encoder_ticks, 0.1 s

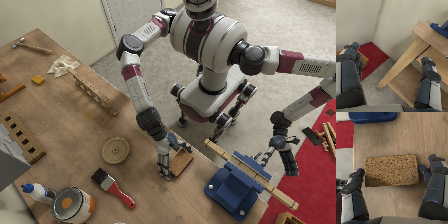R joints 135 -9 66 61 -41 -42 50, 677 247 824, 1 61 -79, 100 0 1, 120, tips 0 -71 146, 23 81 144, 0 68 147, -23 82 143. L joints 104 119 36 129 109 -64 -103, 383 573 723, 87 44 -20, 48 -79 37, 126, tips 0 76 145, 23 -74 147, 0 -75 147, -23 -74 147. Torso joints 45. Camera 892 441 1629, -38 -41 -83, -67 74 -6
3584,1945,2794,2739,1577,1571,2617,120,0,-71,146,23,81,144,0,68,147,-23,82,143,3227,3400,2461,3520,3291,1315,881,126,0,76,145,23,-74,147,0,-75,147,-23,-74,147,45

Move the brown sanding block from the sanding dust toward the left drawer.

3613,1968,2805,2760,1594,1550,2621,126,0,-74,146,23,95,135,0,71,147,-23,98,132,3227,3401,2461,3521,3290,1316,881,126,0,76,145,23,-74,147,0,-74,147,-23,-74,147,45
